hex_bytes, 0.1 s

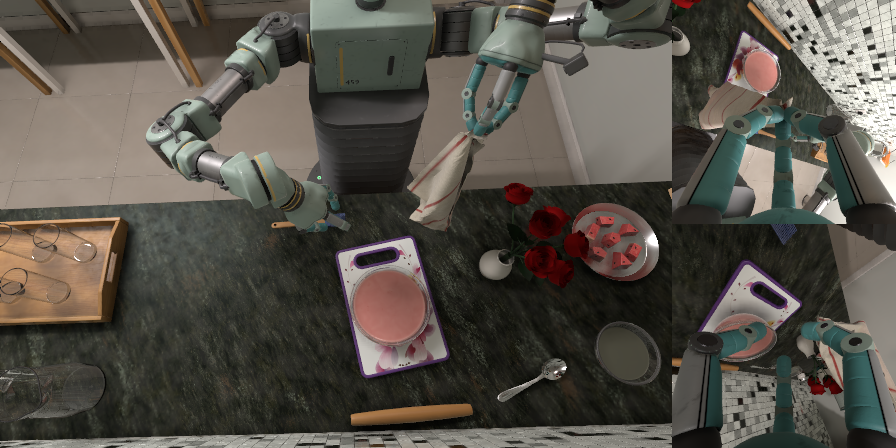R -35 756 299, 46 88 5, 80 -45 40, 42, tips 0 -29 146, 25 15 147, -25 14 147. L 212 515 361, -29 69 -66, -19 -72 -67, 0, tips 0 8 147, 8 -4 147, -6 -5 147. Base. Camera 1899, -4 93 36, 100 4 0

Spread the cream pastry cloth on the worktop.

82883681D8087E37C0B3D800800800800800800800800800800800800800800800BF7800800800800800800800800800800800800
